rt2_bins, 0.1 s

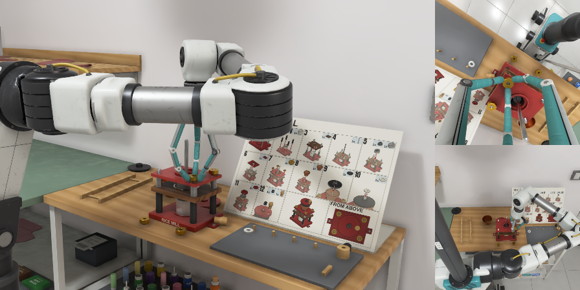R 379 -291 141, 4 4 -100, 4 100 4, 21, tips 0 -16 198, 15 9 198, -14 9 199. Base. Camera -531 -906 471, 83 50 -22, 52 -85 2

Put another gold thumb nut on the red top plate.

0 128 129 128 128 128 154 222 128 127 128 129 128 128 128 128 128 128 128 128
